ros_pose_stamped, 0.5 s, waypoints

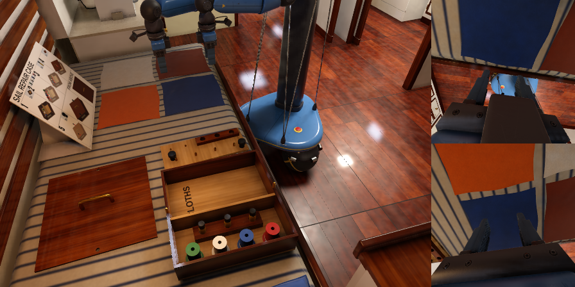R 642 -297 876, -1 0 -100, -71 -71 0, 54. L 502 -155 877, -1 1 -100, -70 -71 0, 53. Base. Camera 1422 509 1484, -58 -42 -70, -54 84 -7
right_pose: {position: {x: 0.6424, y: -0.2967, z: 0.8764}, orientation: {x: 0.924, y: -0.383, z: -0.003, w: 0.001}}
right_gripper: {position: 0.0540}
left_pose: {position: {x: 0.5021, y: -0.1554, z: 0.8770}, orientation: {x: -0.925, y: 0.380, z: 0.004, w: 0.002}}
left_gripper: {position: 0.0530}
base: {forward: 0.0000, left: 0.0000, turn_left: 0.000}

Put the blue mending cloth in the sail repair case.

right_pose: {position: {x: 0.6526, y: -0.2861, z: 0.7763}, orientation: {x: 0.924, y: -0.383, z: -0.003, w: 0.001}}
left_pose: {position: {x: 0.5115, y: -0.1445, z: 0.7764}, orientation: {x: -0.925, y: 0.380, z: -0.001, w: 0.001}}
base: {forward: 0.0001, left: 0.0000, turn_left: 0.000}
